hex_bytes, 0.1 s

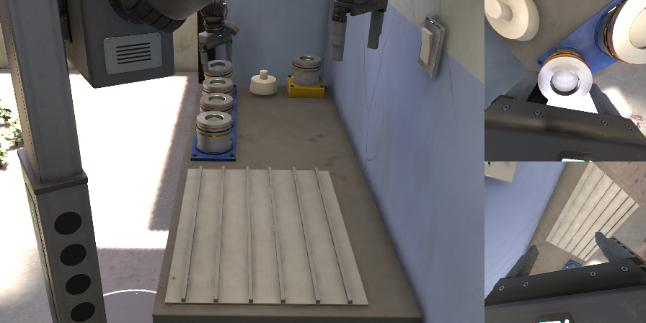R 226 291 1013, 0 100 0, -71 0 -71, 110. L -76 588 1817, 8 99 7, -73 10 -67, 98. Base. Camera 700, 1 47 88, 100 -2 0

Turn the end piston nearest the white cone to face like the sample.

8008008008008008000008008008008008008003ED800800800
